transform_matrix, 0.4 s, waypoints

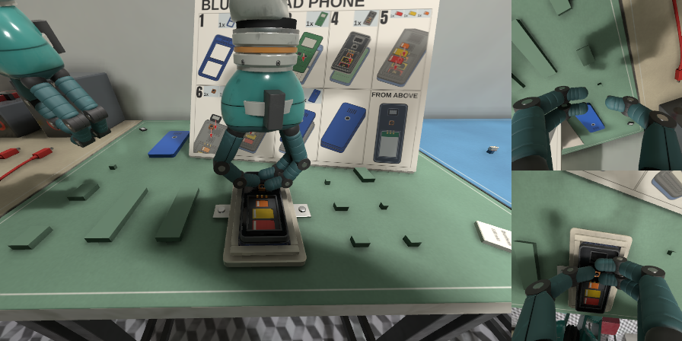R 389 76 24, 0 1 -100, 48 -88 -1, 1, tips 0 -11 129, 12 6 129, -12 9 131. L 362 347 76, 18 7 -98, 14 99 9, 22, tips 0 20 130, 12 -19 131, -12 -19 130. Base. Head 17 34. Camera 192 25 189, 79 24 -56, 29 -96 0
right matrix: 0.877 0.480 -0.002 0.389 0.480 -0.877 0.007 0.076 0.001 -0.008 -1.000 0.024; gripper: 0.001; thumb: 0.000 -0.011 0.129; index: 0.012 0.006 0.129; middle: -0.012 0.009 0.131
left matrix: -0.974 0.143 0.178 0.362 0.157 0.985 0.066 0.347 -0.166 0.092 -0.982 0.076; gripper: 0.022; thumb: 0.000 0.020 0.130; index: 0.012 -0.019 0.131; middle: -0.012 -0.019 0.130
base: 0.000 0.000 0.000
head: 0.291 0.599

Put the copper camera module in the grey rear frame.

right matrix: 0.877 0.480 -0.002 0.389 0.480 -0.877 0.007 0.078 0.001 -0.008 -1.000 0.024; gripper: 0.000; thumb: 0.000 -0.008 0.127; middle: -0.012 0.005 0.129
